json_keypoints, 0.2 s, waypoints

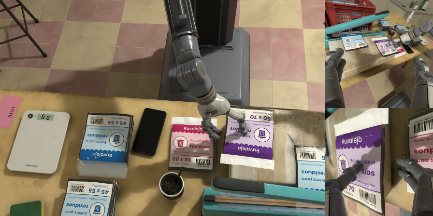R 689 103 883, 31 48 -82, 0 -86 -51, 68, tips 0 -44 146, 12 41 147, -12 41 147. L 498 399 1110, 72 -54 -43, -50 -84 21, 126, tips 0 75 145, 12 -74 147, -12 -74 147. Camera 1133 41 1900, -44 -13 -89, -12 99 -9
{"right": {"points": [651.7, 44.8, 980.9, 689.5, 140.7, 905.3, 689.4, 64.5, 860.3], "thumb": [0.0, -44.3, 146.0], "index": [11.5, 41.2, 146.8], "middle": [-11.5, 41.2, 146.8]}, "left": {"points": [411.1, 463.9, 1161.5, 460.8, 337.5, 1125.5, 534.4, 459.9, 1094.3], "thumb": [0.0, 75.2, 145.4], "index": [11.5, -74.1, 146.5], "middle": [-11.5, -74.1, 146.5]}}

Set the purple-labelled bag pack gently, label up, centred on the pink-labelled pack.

{"right": {"points": [652.1, 10.1, 964.8, 689.8, 115.3, 903.8, 689.7, 49.7, 849.8], "thumb": [0.0, -40.4, 145.0], "index": [11.5, 42.1, 146.9], "middle": [-11.5, 42.1, 146.9]}, "left": {"points": [411.4, 462.9, 1161.8, 461.2, 336.6, 1125.8, 534.7, 458.9, 1094.7]}}
